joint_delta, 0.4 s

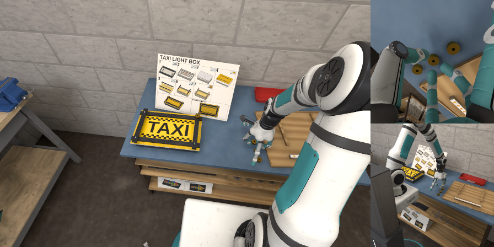R joints 9 25 122 1 33 72, 494 -70 58, 1 1 -100, 14 -99 -1, 28, tips 0 -21 144, 108 -35 134, 13 18 145, -13 18 145, -108 -35 134. Torso joints 718. Base. Head 8 53. Camera 15 196 796, 59 8 -80, 14 -99 0

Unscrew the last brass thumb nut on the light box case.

R396463444495598597506t500497503i505498495m501502502r498503502l495498495 B500500500 E500500
